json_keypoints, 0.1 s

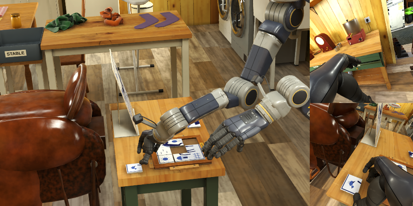R 625 -210 44, 41 -10 -91, -24 -97 0, 37, tips 15 11 113, 15 82 114, 6 44 74, -10 39 65, -21 38 59. L 511 150 235, 30 -26 -92, -95 -13 -28, 96, tips 15 12 123, 21 -106 124, 4 -106 125, -13 -107 122, -28 -104 102. Base. Camera 1104 1203 931, -33 -85 -42, -93 38 -4
{"right": {"points": [575.3, -197.7, 152.9, 631.5, -182.3, 44.2, 617.9, -237.7, 44.3], "thumb": [14.9, 10.9, 113.4], "index": [15.1, 82.1, 114.2], "middle": [6.5, 43.9, 73.9], "ring": [-9.7, 39.4, 65.3], "little": [-21.4, 38.3, 58.9]}, "left": {"points": [474.4, 181.2, 345.2, 455.5, 142.6, 219.0, 565.9, 157.5, 251.3], "thumb": [15.0, 12.0, 123.1], "index": [21.1, -105.6, 124.2], "middle": [4.0, -106.2, 125.3], "ring": [-12.5, -106.9, 121.5], "little": [-28.1, -104.4, 102.2]}, "base": [0.0, 0.0, 0.000]}

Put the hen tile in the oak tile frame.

{"right": {"points": [580.7, -199.1, 146.6, 636.9, -183.7, 37.9, 623.3, -239.1, 38.0], "thumb": [14.8, 10.3, 113.2], "index": [15.2, 82.5, 114.5], "middle": [6.5, 43.9, 73.6], "ring": [-9.7, 40.4, 65.8], "little": [-21.4, 39.3, 59.7]}, "left": {"points": [475.2, 181.4, 344.9, 456.2, 142.7, 218.8, 566.6, 157.7, 250.9]}}
